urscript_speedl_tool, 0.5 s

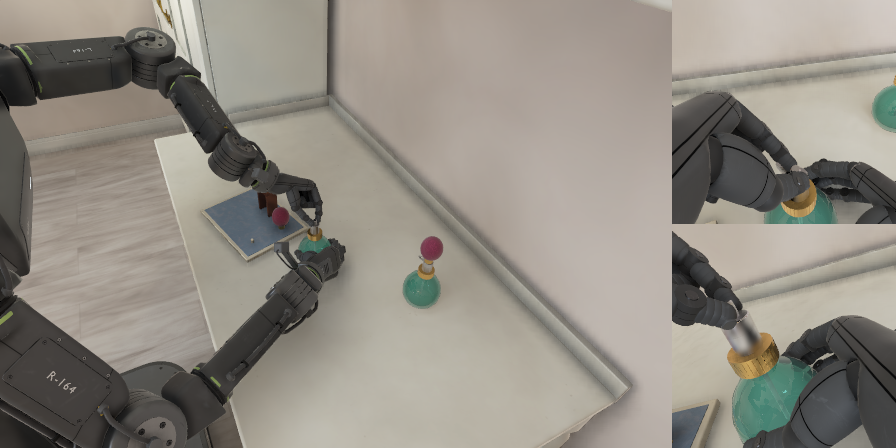R -29 643 637, -32 47 82, 93 -2 37, 64, tips 12 2 104, 17 77 106, 4 81 106, -10 77 102, -23 77 91. L -32 566 643, 39 82 -42, -78 5 -63, 0, tips 16 -31 104, 13 -48 105, 5 -38 52, -8 -36 47, -18 -35 43. Base. Camera 1446, 2 67 74, 100 -2 0

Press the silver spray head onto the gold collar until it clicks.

speedl(in_tool([0.000, 0.001, 0.000, 0.00, 0.00, 0.00]), a=5) # right
rq_move(99) # right
set_thumb([0.000, 0.000, 0.000]) # right
set_index([0.000, 0.000, 0.000]) # right
set_middle([0.000, 0.000, 0.000]) # right
set_ring([0.000, 0.000, 0.000]) # right
set_little([0.000, 0.000, 0.000]) # right
speedl(in_tool([0.002, -0.001, -0.002, 0.00, 0.00, 0.00]), a=5) # left
rq_move(255) # left
set_thumb([0.000, 0.000, 0.000]) # left
set_index([0.000, 0.000, 0.000]) # left
set_middle([0.000, 0.000, 0.000]) # left
set_ring([0.000, 0.000, 0.000]) # left
set_little([0.000, 0.000, 0.000]) # left
set_base([0.000, 0.000, 0.000])
